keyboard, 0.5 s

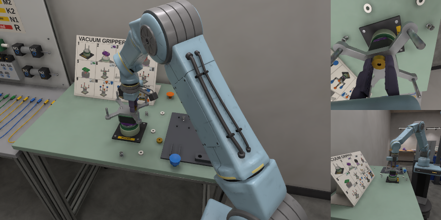R -117 514 652, 0 100 -1, -23 -1 -97, 22. Base. Camera 651, 1 62 78, 100 -2 0

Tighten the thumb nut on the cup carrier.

> a8 w8 e61 j1 x10
